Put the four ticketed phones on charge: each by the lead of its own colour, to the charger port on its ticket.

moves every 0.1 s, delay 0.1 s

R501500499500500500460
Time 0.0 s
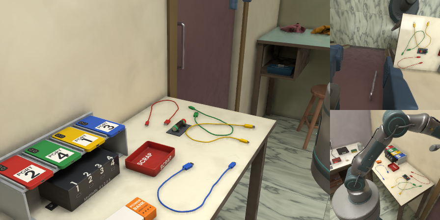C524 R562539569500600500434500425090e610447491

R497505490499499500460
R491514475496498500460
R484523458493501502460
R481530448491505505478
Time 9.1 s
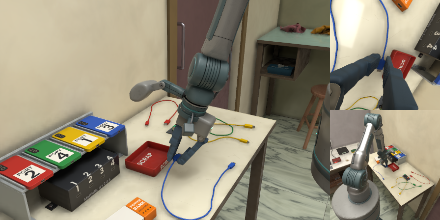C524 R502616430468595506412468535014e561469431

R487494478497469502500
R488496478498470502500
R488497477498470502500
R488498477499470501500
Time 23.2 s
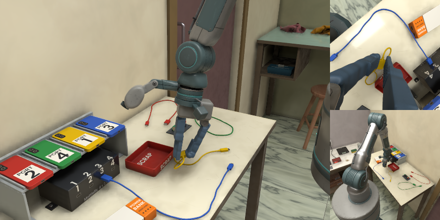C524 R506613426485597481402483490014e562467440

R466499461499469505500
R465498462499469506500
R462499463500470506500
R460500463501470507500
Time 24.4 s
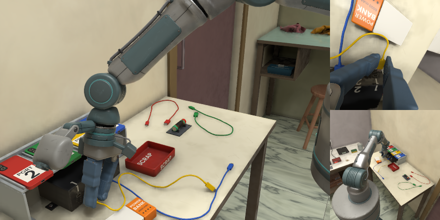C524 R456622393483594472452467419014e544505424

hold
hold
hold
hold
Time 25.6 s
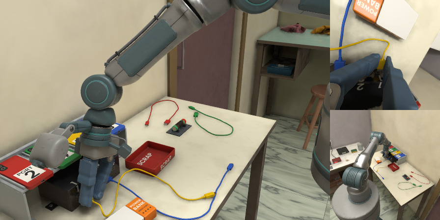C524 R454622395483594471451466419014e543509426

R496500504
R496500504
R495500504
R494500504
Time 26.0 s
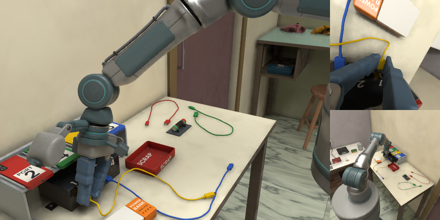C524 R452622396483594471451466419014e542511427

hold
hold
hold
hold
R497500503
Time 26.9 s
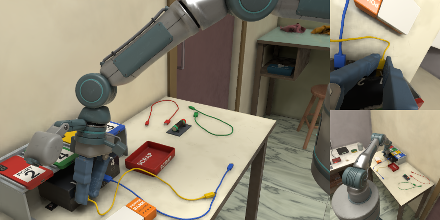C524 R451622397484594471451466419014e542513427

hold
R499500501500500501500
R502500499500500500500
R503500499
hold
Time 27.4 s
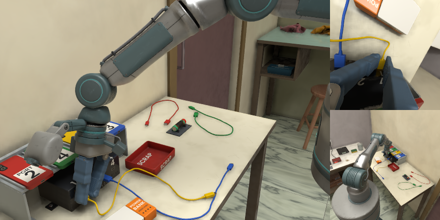C524 R451622397484594470451466420014e542513427

hold
R502500500500500500510
R501500500500500500506
hold
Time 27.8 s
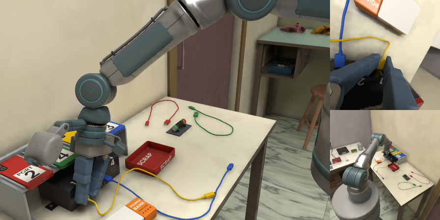C524 R451622397484594471451466419015e542512427

R501499500
R504491499
R508481500
R519476509500501500500
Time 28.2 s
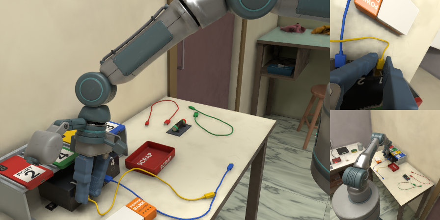C524 R451621396484594471451467419020e542512427

R530478521500502500516
R540482532500505500500
R544485537500508500500
R546490544501513499500
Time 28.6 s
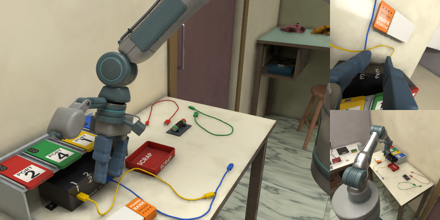C524 R461613403482594471449466421036e547494431

R546492549501516499500
R543495554501519499500
R540498557501520499500
R537502559501520499500
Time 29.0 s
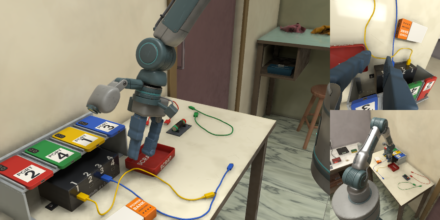C524 R478609422477594475434466433036e555476440

R536503561501520499500
R535504562501521499500
R534504562501521499500
R534505562501521499500
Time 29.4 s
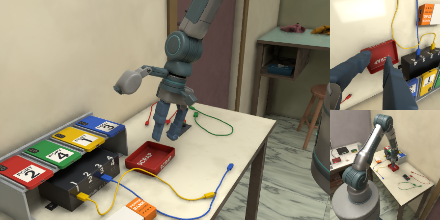C524 R492609446472594483417467454036e561469451

R534505562501520499500
R535505562501520499500
R535505562501520499500
R533506563501521499500
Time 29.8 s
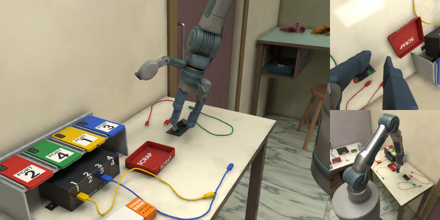C524 R507611474469595493407468482036e566465464

R530507564501521499500
R526510564501519499500
R523512565501517499500
R518515565501513499500
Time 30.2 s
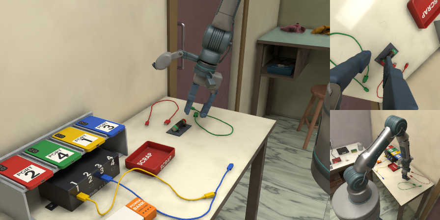C524 R518614499469595501405469508036e571466478

R515517561501509499500
R510520548501505500500
R507520532501503500500
R503514515
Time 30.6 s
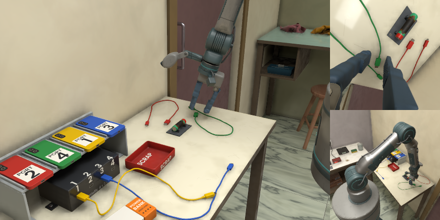C524 R523620520470595505406470518036e574472492

R501506505
hold
hold
hold
hold
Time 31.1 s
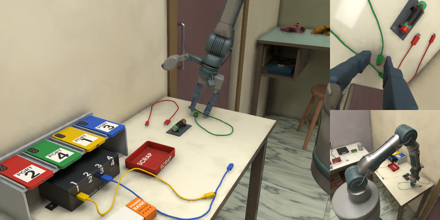C524 R524623524471595506407470519036e574476495

R500501498
hold
hold
hold
R500508499501499500483
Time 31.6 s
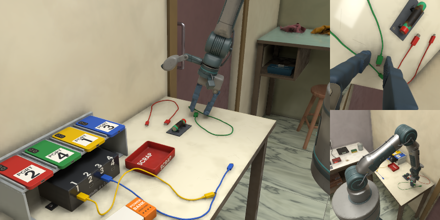C524 R523623524471595506406470519036e573476495

R499515499
R499518499
R500513501
R501507500
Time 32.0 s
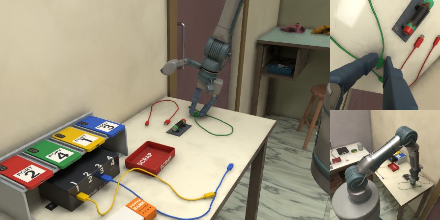C524 R523628523471595506406470518019e571479496

hold
hold
R498501501
R496500501
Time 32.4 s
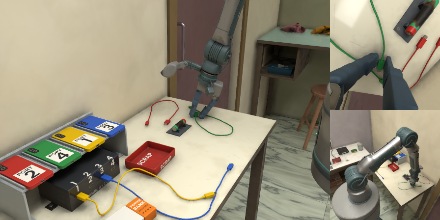C524 R523629523471595506406470518018e571480497

R496502501
R496504501
R497504501500500501489
hold
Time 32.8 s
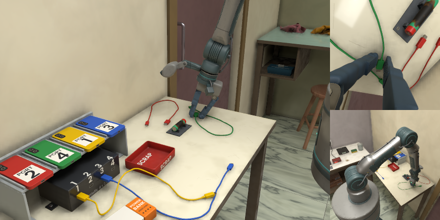C524 R523629523471596506406471518019e571481496

R496504501
hold
hold
R498503501500500500494
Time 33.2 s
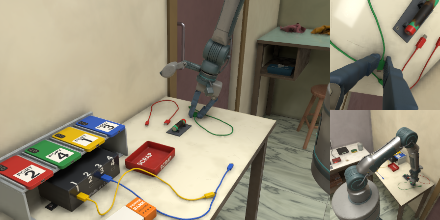C524 R522629524471595506406470518014e570481497

R499503500500500500500
hold
hold
hold
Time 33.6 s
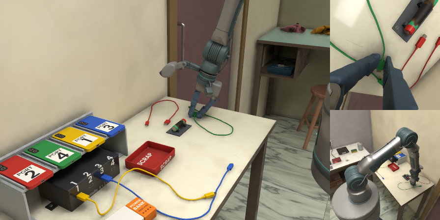C524 R522629524471595506406470518014e570481497

R504489494
R509475487
R517469477501498500500
R523477468500496500500
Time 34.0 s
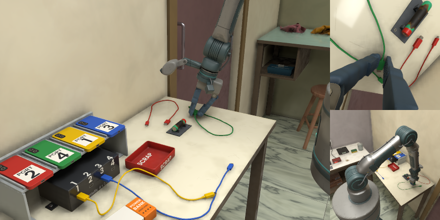C524 R523625522470595506406470518014e572477494

R523484458500492500500
R519487449499488500500
R509492440500483500500
R498498433499479501500
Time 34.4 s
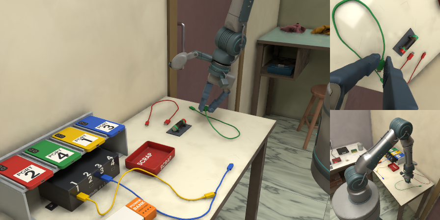C524 R531616507470595504405470508014e576466486

R488501430499477501500
R481501431499477501500
R475500433499477501500
R472499435499477501500
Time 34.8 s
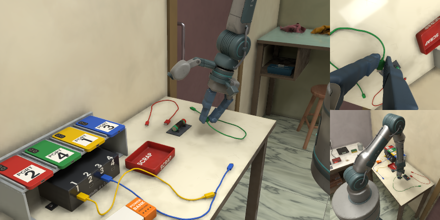C524 R527615481469595495407469480014e571463473

R469497438499477501500
R468495440499477501500
R465495443499477501500
R463495446499478501500
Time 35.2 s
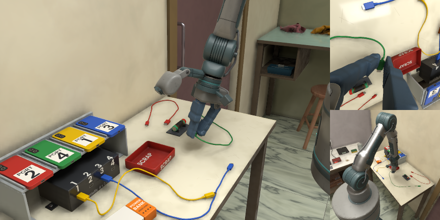C524 R515614455472595485418469452014e566464458

R459495449498478501500
R455495451498478501500
R450496453499480501500
R448499456499483501500
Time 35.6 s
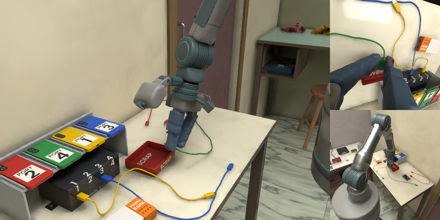C524 R500612434477595476436467430014e561469447

R447508464499488501500
R449518475499492501500
R461527490
R474529503
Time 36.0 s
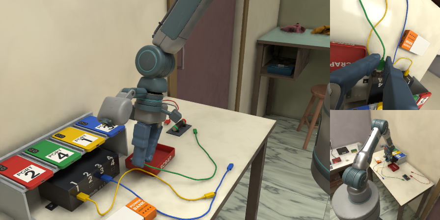C524 R479615419483595472450468419014e552482439

R488520507
R496509505
hold
hold
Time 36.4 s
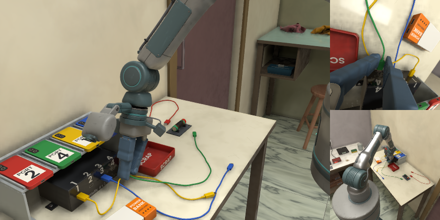C524 R472623420482594472451466419014e547492440

hold
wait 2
R502499501
hold
hold
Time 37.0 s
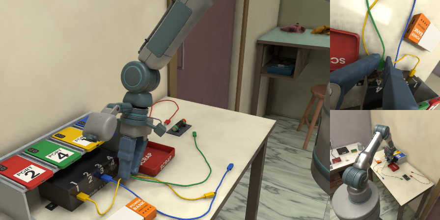C524 R472623420482594472451467419014e547491440

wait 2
R499500501
R497499502
R495499503500499500500
R495499503
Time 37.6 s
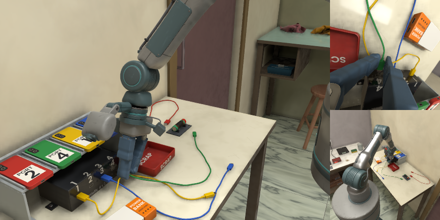C524 R471622421482594472451467419014e547492440

R496500504
R497501504
R496500504
R495500503
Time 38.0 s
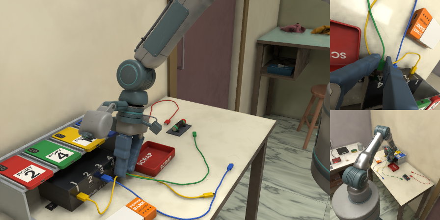C524 R469622422482594472452467419014e546493441

R494500504
R494501504
hold
hold
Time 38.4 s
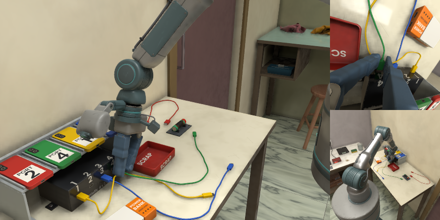C524 R469622422483594471452467419014e546494441

hold
R495500504
R494500505
R493500506
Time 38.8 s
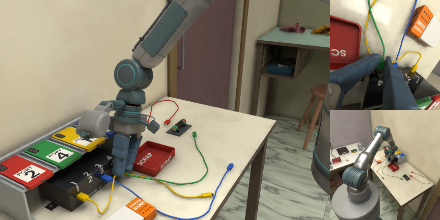C524 R468622423483594471452467419014e546494441

R492500506
hold
hold
R499500502500500501500
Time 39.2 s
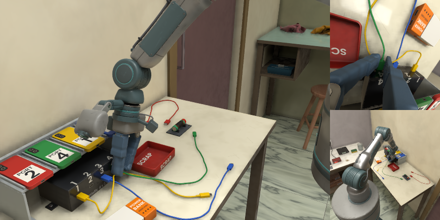C524 R468622423484594471452467419014e546495442

R502501500500500500500
R503501499
hold
hold
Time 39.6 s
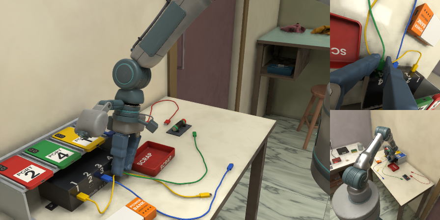C524 R468622423483594471452467419014e546495442

R502501500500500500510
R501501501500500500506
hold
R501499500
R504491499
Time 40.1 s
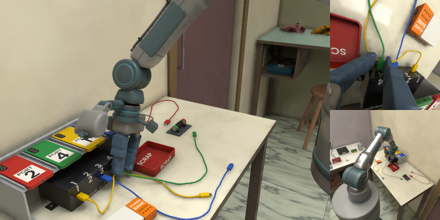C524 R467622423483594471452467419020e546495442

R508481500500499500500
R520473510500496500500
R532473522500492500516
R539477534500483500500
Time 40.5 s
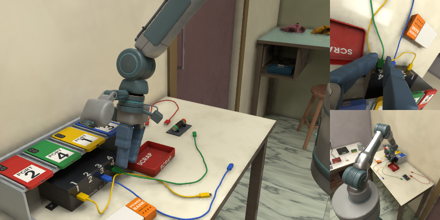C524 R471616424484594471454467418020e548488442

R539482539501475500500
R534489543501470499500
R528494544501469499500
R522499546501468499500
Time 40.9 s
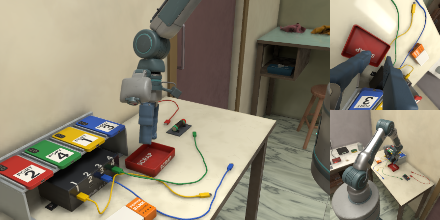C524 R486608441494595468485468407036e554478452

R519501548501468499500
R516502549501468499500
R514503550501469499500
R513504550501469500500
